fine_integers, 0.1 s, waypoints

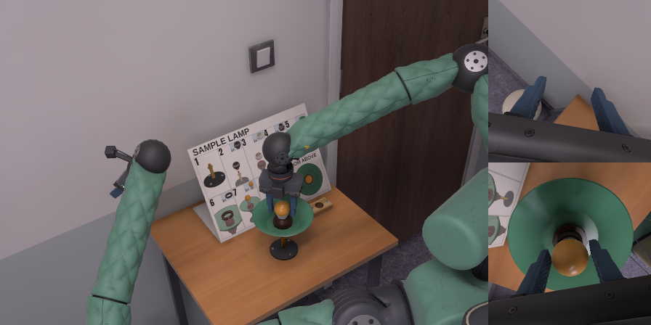R 515 335 162, 0 0 -100, -40 -92 0, 53. L 562 754 285, 49 51 -71, 81 -56 15, 63. Camera -622 494 1220, 79 -5 -61, -11 -99 -7
51518,33463,16161,30722,-6414,-35,5286,56154,75410,28500,-23637,-13396,-10705,6268

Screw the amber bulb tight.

51442,33487,16150,30425,7781,-134,5286,56122,75437,28543,-23621,-13378,-10688,6268
